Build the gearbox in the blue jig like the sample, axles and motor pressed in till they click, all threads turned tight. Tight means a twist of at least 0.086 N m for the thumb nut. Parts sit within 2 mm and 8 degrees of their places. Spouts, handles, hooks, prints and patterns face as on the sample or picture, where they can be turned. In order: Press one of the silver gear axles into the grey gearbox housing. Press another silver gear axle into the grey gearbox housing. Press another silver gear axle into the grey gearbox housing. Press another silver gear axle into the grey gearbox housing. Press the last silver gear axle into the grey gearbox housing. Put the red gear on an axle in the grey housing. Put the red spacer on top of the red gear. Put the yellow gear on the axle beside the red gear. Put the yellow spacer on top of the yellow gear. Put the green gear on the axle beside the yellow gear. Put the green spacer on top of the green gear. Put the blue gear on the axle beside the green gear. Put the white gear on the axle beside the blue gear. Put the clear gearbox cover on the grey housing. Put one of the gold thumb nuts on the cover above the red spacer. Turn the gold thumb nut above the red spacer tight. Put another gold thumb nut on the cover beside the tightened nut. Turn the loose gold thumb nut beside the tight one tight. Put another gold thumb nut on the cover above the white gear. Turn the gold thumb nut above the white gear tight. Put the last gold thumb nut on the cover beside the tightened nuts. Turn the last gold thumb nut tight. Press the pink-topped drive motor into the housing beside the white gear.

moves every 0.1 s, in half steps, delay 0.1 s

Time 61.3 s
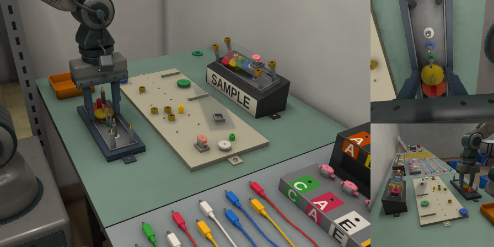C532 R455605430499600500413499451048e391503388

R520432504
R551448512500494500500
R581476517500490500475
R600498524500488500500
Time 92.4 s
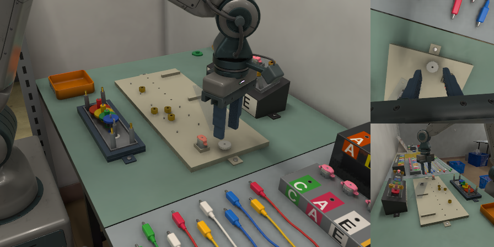C532 R521600405499600501435500424038e440509402

R500516500
R500532500
R500542500
R500538500
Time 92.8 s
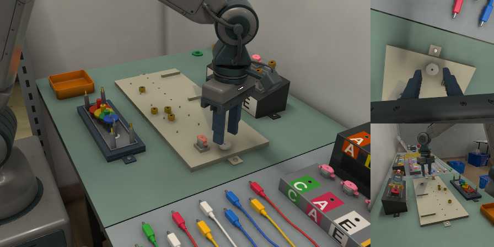C532 R521604405500600501435500424038e441509402

R500524500
R500510500
hold
hold
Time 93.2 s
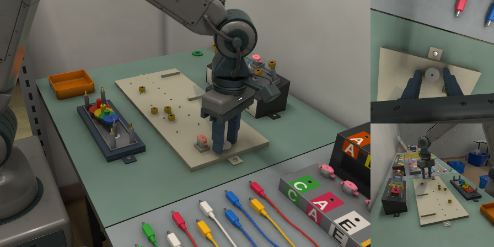C532 R521609405500600500435500424038e443510403

R500500500500500500462
hold
hold
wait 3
R500482500
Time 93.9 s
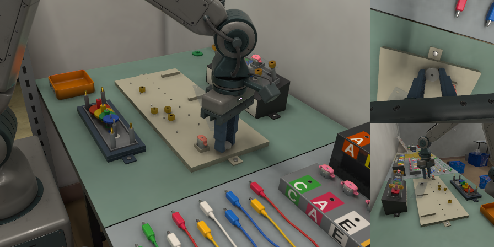C532 R521609405500600500435500424024e443510403

R497462501
R491440503
R478430503
R449438509500506500500
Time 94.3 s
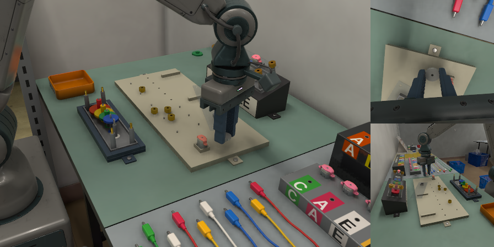C532 R520602406500600500435500424024e440508402

R418460514499512502500
R400482518499518502500
R393494518502520501500
R393500518502522501500
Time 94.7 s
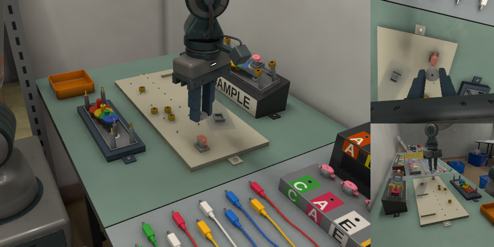C532 R505593408499600500430500429024e424504399

R392500516499522502500
R394500516499522502500
R395500519499520502500
R400502516499520502500
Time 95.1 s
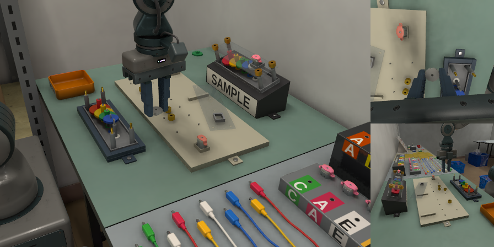C532 R483593411500600501419500441024e404502393

R411508516499516502500
R438516511500510500500
R465522505
R487516502
